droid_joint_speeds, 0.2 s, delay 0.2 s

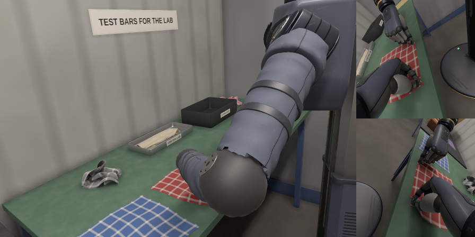R joints -2 43 -64 129 6 -53 16, 225 -49 15, 0 1 -100, 54 84 1, 0, tips 15 48 124, 15 61 126, 6 44 72, -10 40 64, -21 39 58. L joints 35 55 -81 115 74 -42 -50, 294 125 15, 1 -1 -100, 15 99 -1, 0, tips 16 -50 123, 17 -64 125, 6 -44 73, -10 -40 65, -21 -39 58. Torso joints 809. Base. Camera 156 809 530, 29 -90 -31, -96 -28 -9

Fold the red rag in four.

[0.01, -0.02, 0.00, -0.02, 0.01, 0.00, -0.01, 1.00, 0.000, 0.000, 0.000, 0.000, 0.000, 0.000, 0.000, 0.001, -0.008, 0.000, 0.000, -0.005, 0.004, 0.005, -0.004, 0.00, -0.03, 0.00, 0.00, -0.04, -0.01, 0.04, 0.99, 0.000, 0.000, 0.000, 0.000, 0.000, 0.000, 0.000, 0.000, -0.006, 0.000, 0.000, -0.006, 0.000, 0.000, 0.000, 0.000, 0.000, 0.000, 0.00]
